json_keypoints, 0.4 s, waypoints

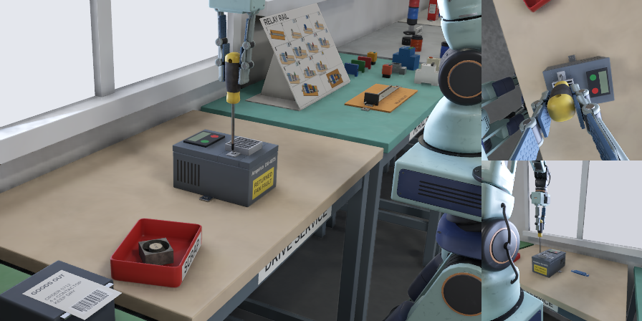R 433 202 277, 0 3 -100, 100 9 0, 31. Base. Camera -253 1296 593, 48 -80 -36, -85 -53 3
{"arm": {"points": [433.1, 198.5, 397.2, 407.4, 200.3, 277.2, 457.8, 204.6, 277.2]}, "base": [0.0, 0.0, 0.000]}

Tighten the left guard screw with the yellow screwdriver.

{"arm": {"points": [435.0, 200.0, 392.0, 417.3, 186.9, 272.2, 446.1, 218.1, 272.0]}, "base": [0.0, 0.2, 0.000]}
